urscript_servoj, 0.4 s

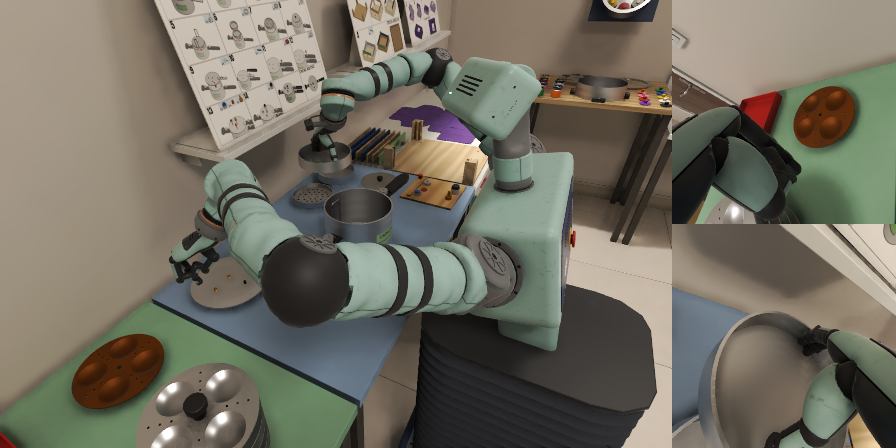R joints 136 48 -97 93 -121 111 -111, 549 -81 254, -7 6 -100, 80 -60 -9, 81, tips 1 -11 99, 18 110 90, 4 108 94. L joints 143 90 -122 109 -131 99 -119, 533 391 217, 0 0 -100, -64 -77 0, 0, tips 18 -37 68, 15 -40 104, 5 -37 63. Torso joints 164. Base. Camera 29 708 685, 44 -70 -56, -86 -50 -5
servoj([2.3802, 0.8443, -1.6943, 1.6194, -2.1119, 1.9410, -1.9442]) # right
rq_move(0) # right
set_thumb([0.001, -0.011, 0.099]) # right
set_index([0.018, 0.110, 0.090]) # right
set_middle([0.004, 0.108, 0.094]) # right
servoj([2.4941, 1.5657, -2.1268, 1.8984, -2.2951, 1.7248, -2.0685]) # left
rq_move(255) # left
set_thumb([0.018, -0.037, 0.068]) # left
set_index([0.015, -0.040, 0.104]) # left
set_middle([0.005, -0.037, 0.063]) # left
set_torso([0.164])
set_base([0.000, 0.000, 0.0000])

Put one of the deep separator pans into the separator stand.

servoj([2.3629, 0.8159, -1.6990, 1.8475, -2.1096, 2.1183, -1.4902]) # right
set_thumb([0.014, -0.051, 0.061]) # right
set_index([0.019, 0.119, 0.082]) # right
set_middle([0.004, 0.134, 0.068]) # right
servoj([2.4926, 1.5648, -2.1264, 1.8966, -2.2942, 1.7228, -2.0681]) # left
set_index([0.014, -0.040, 0.104]) # left
